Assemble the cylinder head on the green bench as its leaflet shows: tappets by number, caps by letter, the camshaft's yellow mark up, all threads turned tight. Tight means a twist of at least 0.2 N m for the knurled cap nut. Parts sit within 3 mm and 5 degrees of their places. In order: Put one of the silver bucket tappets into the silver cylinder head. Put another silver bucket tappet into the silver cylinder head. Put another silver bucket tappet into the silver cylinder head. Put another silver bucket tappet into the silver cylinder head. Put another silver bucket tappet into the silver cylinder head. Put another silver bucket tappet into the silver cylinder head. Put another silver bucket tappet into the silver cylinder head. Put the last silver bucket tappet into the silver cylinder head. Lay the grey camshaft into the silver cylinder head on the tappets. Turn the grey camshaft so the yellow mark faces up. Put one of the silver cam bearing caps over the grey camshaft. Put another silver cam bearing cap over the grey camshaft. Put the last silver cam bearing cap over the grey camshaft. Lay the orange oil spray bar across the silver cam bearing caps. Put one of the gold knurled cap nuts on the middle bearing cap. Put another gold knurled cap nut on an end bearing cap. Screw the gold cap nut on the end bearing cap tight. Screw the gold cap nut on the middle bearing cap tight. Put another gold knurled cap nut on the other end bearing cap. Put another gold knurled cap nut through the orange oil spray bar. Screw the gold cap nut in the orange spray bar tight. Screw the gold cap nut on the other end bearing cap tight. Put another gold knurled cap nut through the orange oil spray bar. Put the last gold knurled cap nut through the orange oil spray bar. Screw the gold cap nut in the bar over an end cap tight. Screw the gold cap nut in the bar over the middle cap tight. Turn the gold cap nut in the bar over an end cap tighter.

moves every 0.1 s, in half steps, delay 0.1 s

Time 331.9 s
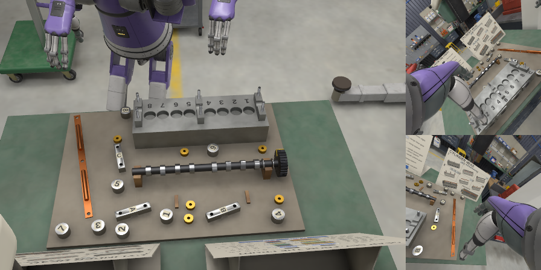C549 R410670472500600500479500402096t515488623i521606624m504606625r487607622e342632514 L508667485500600500521500598096t515512623i521394624m504394625r487393622e543652568

hold
B500501501
B501505504
B501510508
B502516512
B503522515
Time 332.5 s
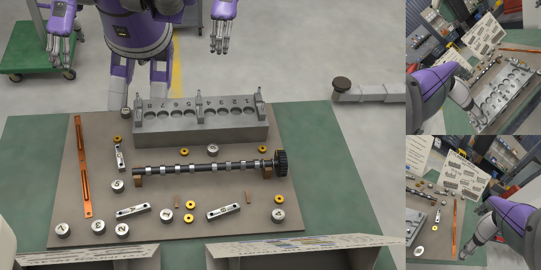C549 R412670472500600500480500402096t515488623i521606624m504606625r487607622e344632512 L510667485500600500520500598096t515512623i521394624m504394625r487393622e544652569

B503526519
B503529522
B504532524
B504535526
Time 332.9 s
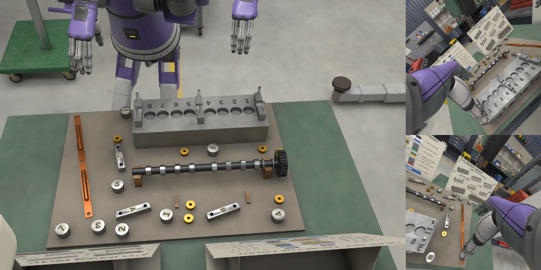C549 R428670468500600500485500401096t515488623i521606624m504606625r487607622e357632505 L525667486500600500515500599096t515512623i521394624m504394625r487393622e554652572

B504537528
B504538528
B505539529
B504538528
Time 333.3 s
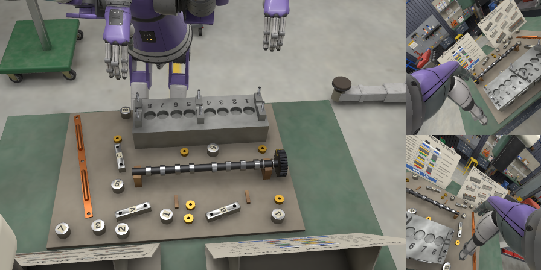C549 R451670463500600500493500400096t515488623i521606624m504606625r487607622e378632495 L547667490500600500507500600096t515512623i521394624m504394625r487393622e569652577

B504538529
B504536527
B504533524
B503530522
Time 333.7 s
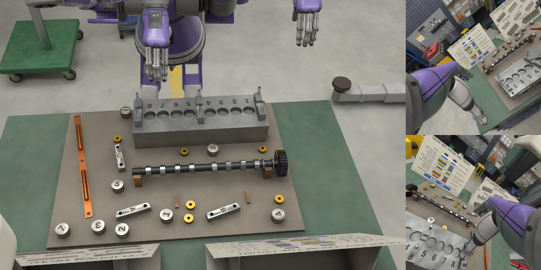C549 R475670461500600500501500400096t515488623i521606624m504606625r487607622e399632486 L568667495500600500499500600096t515512623i521394624m504394625r487393622e583652584

B503526519
B503521516
B502516512
B501511508
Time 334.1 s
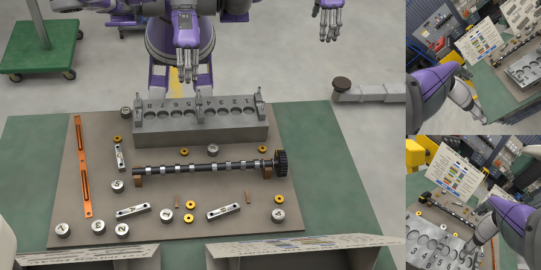C549 R492670461500600500507500400096t515488623i521606624m504606625r487607622e415632481 L583667500500600500493500600096t515512623i521394624m504394625r487393622e593652589

B501506504
hold
hold
hold
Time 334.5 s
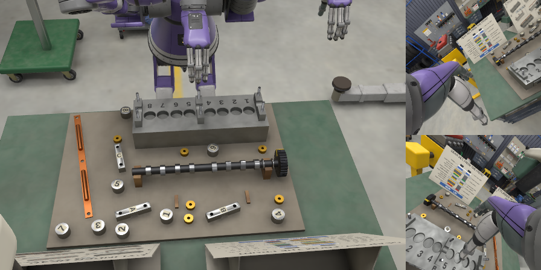C549 R497670461500600500508500400096t515488623i521606624m504606625r487607622e420632480 L587667501500600500492500600096t515512623i521394624m504394625r487393622e596652591

hold
hold
hold
hold
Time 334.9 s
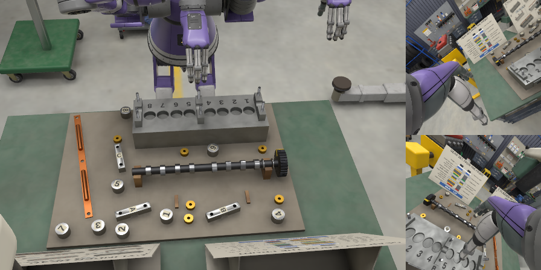C549 R497670461500600500508500400096t515488623i521606624m504606625r487607622e419632480 L587667501500600500492500600096t515512623i521394624m504394625r487393622e596652591

hold
E491501
E472502
E455503
E452503
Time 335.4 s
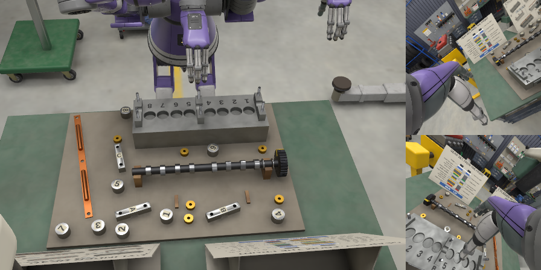C549 R497670461500600500508500400096t515488623i521606624m504606625r487607622e419632480 L587667501500600500492500600096t515512623i521394624m504394625r487393622e596652591

hold
hold
hold
hold
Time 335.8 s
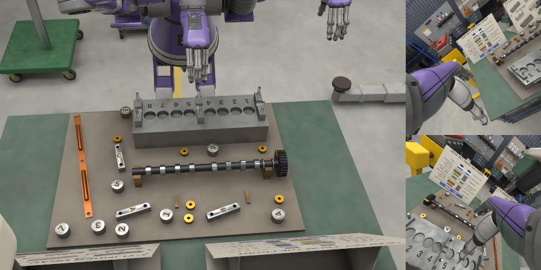C549 R497670461500600500508500400096t515488623i521606624m504606625r487607622e419632480 L587667501500600500492500600096t515512623i521394624m504394625r487393622e596652591

hold
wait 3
Li501500500r500505501
Lm501500500r500528499
Li502500500m502500500r501560478
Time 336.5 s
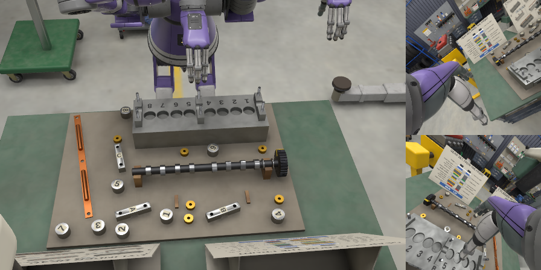C549 R497670461500600500508500400096t515488623i521606624m504606625r487607622e419632480 L587667501500600500492500600096t515512623i522395624m504394625r487397622e596652591

Lr502558452
Lr504533448
Lr502508471
Lr500501491
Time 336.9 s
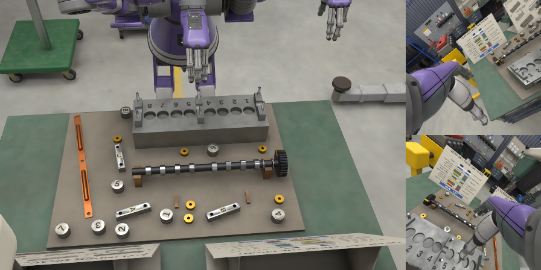C549 R497670461500600500508500400096t515488623i521606624m504606625r487607622e419632480 L587667501500600500492500600096t515512623i523394624m506394625r490460573e596652591

Lr500500496
hold
Ri501500500r500495501
Rm501500500r500472499
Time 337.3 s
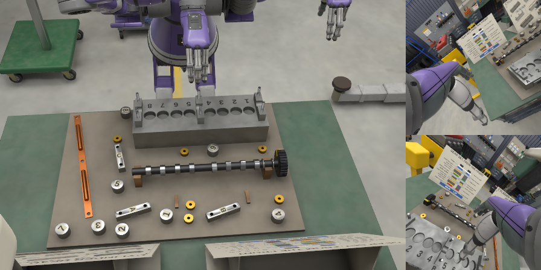C549 R497670461500600500508500400096t515488623i521606624m504606625r487607622e419632480 L587667501500600500492500600096t515512623i523394624m506394625r490460567e596652591

Ri502500500m502500500r501440477
Rr502442452
Rr505468452
Rr502493468
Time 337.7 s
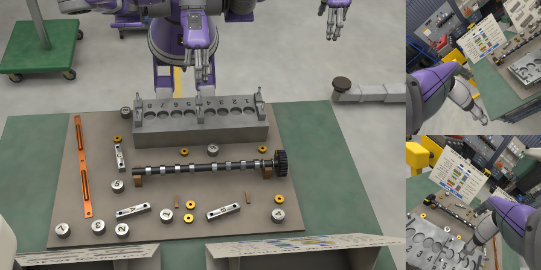C549 R497670461500600500508500400096t515488623i523605624m506606625r490542587e419632480 L587667501500600500492500600096t515512623i523394624m506394625r490460566e596652591

Rr500499488
Rr500500495
Rr500500498
L502502496499500502500
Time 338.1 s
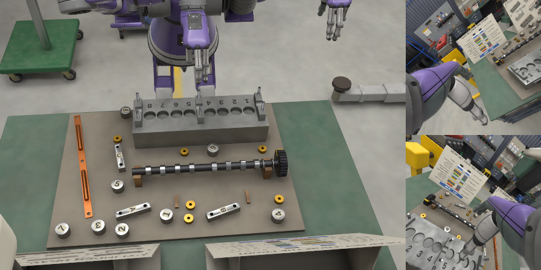C549 R497670461500600500508500400096t515488623i523606624m506606625r490540567e419632480 L587667501500600500492500600096t515512623i523394624m506394625r490460566e596652591

L504508486498500504500e513514486
L505516474499502506500e524524471
L504522460498504510500e532536457
L501528448497504512500e535542446
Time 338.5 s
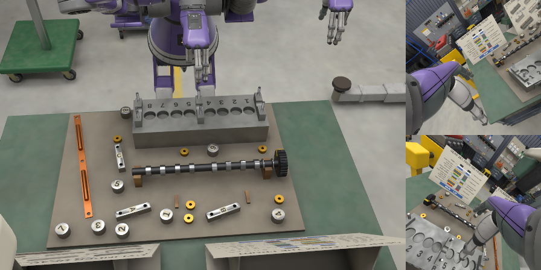C549 R497670461500600500508500400096t515488623i523606624m506606625r490540566e419632480 L588669498497600499493500600096t515512623i523394624m506394625r490460566e598655588

L496532435497506512500e538546429
L488536423500508511500e538548414
L478538411500508511500e533546401
L462538402501510507500e526540387
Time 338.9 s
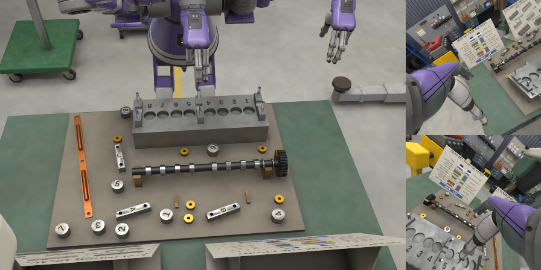C549 R497670461500600500508500400096t515488623i523606624m506606625r490540566e419632480 L586676483488599498497501600096t515512623i523394624m506394625r490460566e606664574

L449534399501512503500e515534382
L436530397500512500500e505528375
Re500500500 L429524403500512496500e494514381
L422518409500512491500e487500387
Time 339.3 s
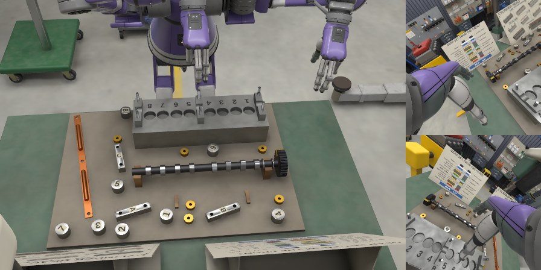C549 R497670461500600500508500400096t515488623i523606624m506606625r490540566e420632480 L575682463485599501506500600096t515512623i523394624m506394625r490460566e610671549

L420510419499512488500e477492394
L422506430499510488500e472490405
L428504444497508488500e471486422
L441502456497508488500e473486438
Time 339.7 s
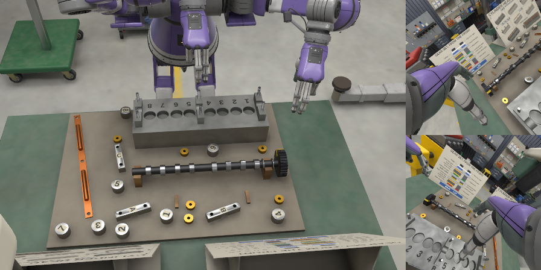C549 R497670461500600500508500400096t515488623i523606624m506606625r490540566e420632480 L559685446493600502514499599096t515512623i523394624m506394625r490460566e605670526

L456500467496506489500e478488455
L470498478496504494500e484490471
L484500491
L495500498
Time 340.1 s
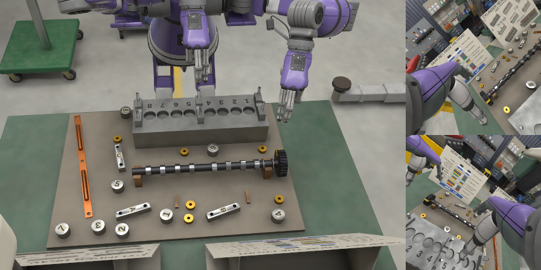C549 R497670461500600500508500400096t515488623i523606624m506606625r490540566e419632480 L551685440500600500517500598096t515512623i523394624m506394625r490460566e601668516

L500500500500500500500
hold
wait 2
R503504503503500497500
R509508510510500491500
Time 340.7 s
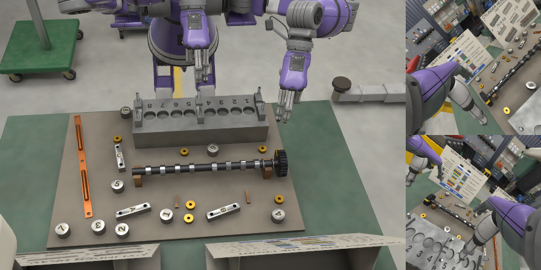C549 R497670461500600500508500400096t515488623i523606624m506606625r490540566e419632480 L551685440500600500517500598096t515512623i523394624m506394625r490460566e600668515

R513514519517498486500e491510496
R521518527525498478500e488512497
R528520536535500472500e483518495
R534518548544504465500e479524493
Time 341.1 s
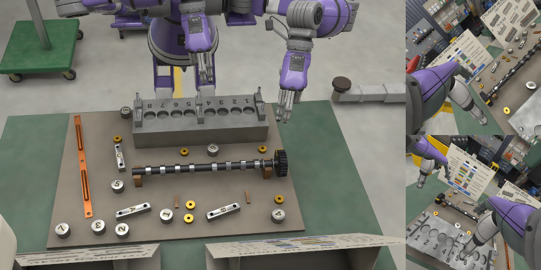C549 R501674466512598514510513401096t515488623i523606624m506606625r490540566e418634480 L551685440500600500517500598096t515512623i523394624m506394625r490460566e600668515

R538510556552506457500e473528492
R542498563560508452500e470530493
R542482567571514448500e466538492
R543462565582520444500e464544493
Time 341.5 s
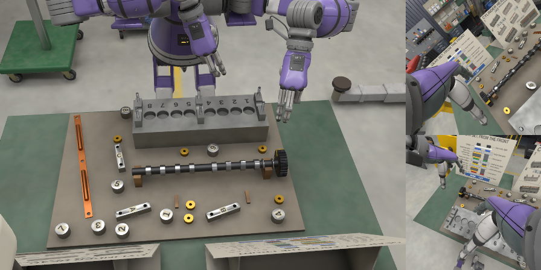C549 R510674479541578548514547413096t515488623i523606624m506606625r490540566e413639478 L551685440500600500517500598096t515512623i523394624m506394625r490460566e600668515

R542438554587524442500e461548494
R536416538597530440500e460548497
R525396513608538439500e456554500
R510384478616542442500e457556503
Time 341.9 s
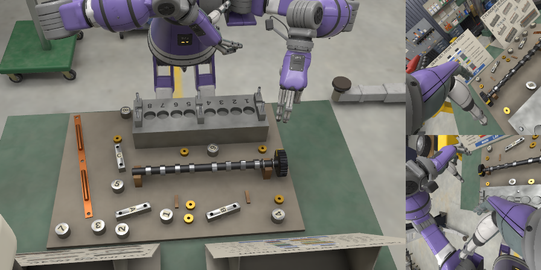C549 R519658490572514568528583453096t515488623i523606624m506606625r490540566e406648477 L551685440500600500517500598096t515512623i523394624m506394625r490460566e600668515

R492382439621546444500e455554508
R473390398629550446500e453554512
R451414364633552447500e453554516
R430448338636552449500e454556519
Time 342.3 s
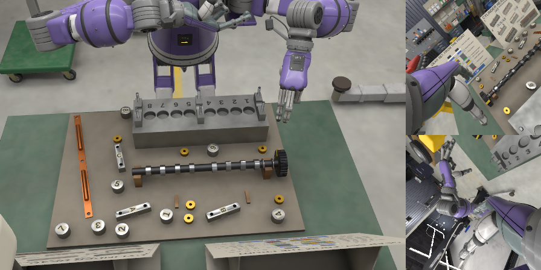C549 R517632474579442519556581515096t515488623i523606624m506606625r490540566e396659478 L551685440500600500517500598096t515512623i523394624m506394625r490460566e600668515

R412486319640554451500
R397524319638554454500
R383556330638554456500
R373582347637556453500e463522529
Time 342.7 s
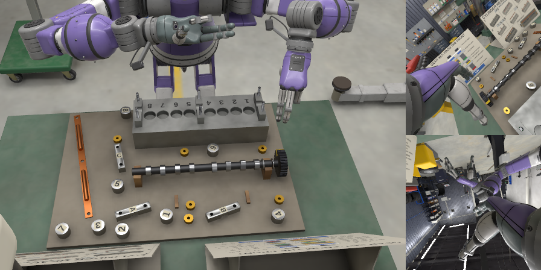C549 R497630434548447430588523542096t515488623i523606624m506606625r490540566e388668483 L551685440500600500517500598096t515512623i523394624m506394625r490460566e600668515

R372598380628556454500e472518525
R371606410624556452500e474512524
R380604445613554452500e477500523
R385596473606554453500e479490523
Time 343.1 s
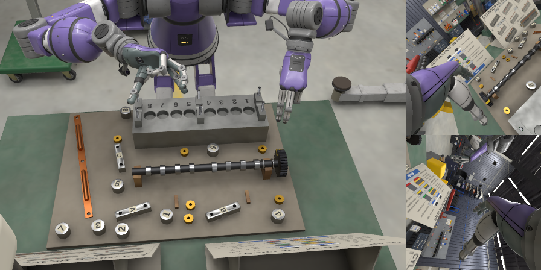C549 R470653409507521402595469500096t515488623i523606624m506606625r490540566e381671488 L551685440500600500517500598096t515512623i523394624m506394625r490460566e600668515

R398586498596554457500
R411572518585552461500
R423564531580550463500 L500502500
R436550541570546470500
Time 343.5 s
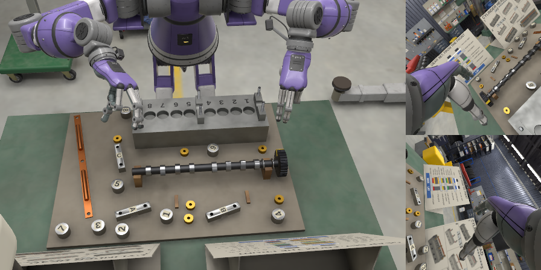C549 R449673411491577437573462443096t515488623i523606624m506606625r490540566e377670493 L551685440500600500517500598096t515512623i523394624m506394625r490460566e600668515

R447542546563542476500
R457532547553536480500
R464526546547532484500
R471520542539526487500e493488510
